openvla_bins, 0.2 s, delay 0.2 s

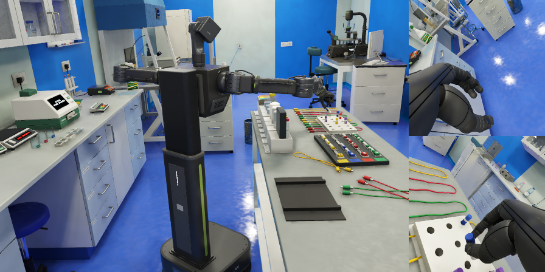R 695 -171 1960, 22 87 45, 82 -41 39, 3, tips 13 28 104, 13 50 105, 6 37 54, -8 35 48, -18 35 44. L -254 -252 2303, 6 95 32, 10 31 -94, 36, tips 13 -15 105, 20 -64 105, 6 -64 105, -8 -34 55, -18 -33 50. Base. Camera 614, -6 -95 -32

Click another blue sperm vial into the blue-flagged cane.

126 134 112 151 136 144 0 128 128 128 128 128 128 128 128 128 128 128 128 128 128 128 128 128 128 128 128 128 114 128 128 128 128 128 128 128 128 128 128 128 128 128 128 128 128 128 128
